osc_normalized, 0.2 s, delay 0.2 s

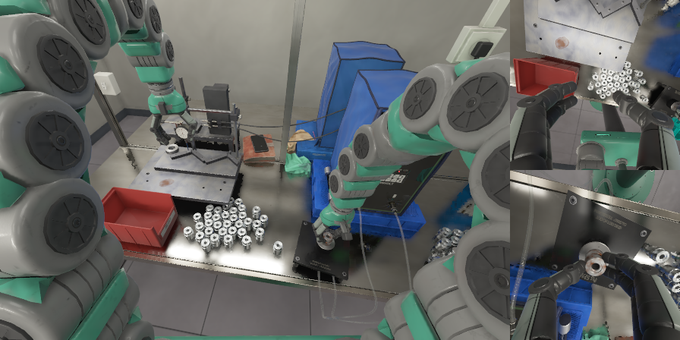R 400 -233 872, -1 1 -100, -10 99 1, 20, tips 0 -20 145, 12 17 146, -12 18 146. L 584 228 1117, 3 -1 -100, 1 -100 1, 51, tips 0 35 145, 12 -34 146, -12 -34 146. Camera 33 0 1497, 73 0 -68, 0 -100 0

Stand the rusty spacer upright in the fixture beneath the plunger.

[0.064, 0.122, 0.210, 0.057, 0.025, 0.048, 0.91, 0.000, 0.000, 0.000, 0.000, 0.000, 0.000, 0.000, 0.000, 0.000, -0.072, -0.082, -0.039, -0.056, -0.126, -0.178, 0.18, 0.000, 0.000, 0.000, 0.000, 0.000, 0.000, 0.000, 0.000, 0.000]
